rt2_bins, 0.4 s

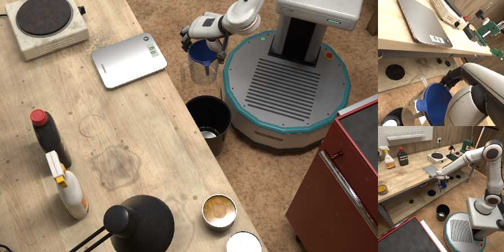R 456 -293 860, -14 3 -99, -18 -98 -1, 111, tips 22 3 177, 34 135 178, 9 135 178, -14 61 79, -31 60 72. Camera 1459 8 2148, -47 -17 -86, -33 94 -1

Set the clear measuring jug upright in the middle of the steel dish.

0 97 120 45 126 128 92 75 128 128 128 128 128 128 128 128 128 128 128 128 128 128 128
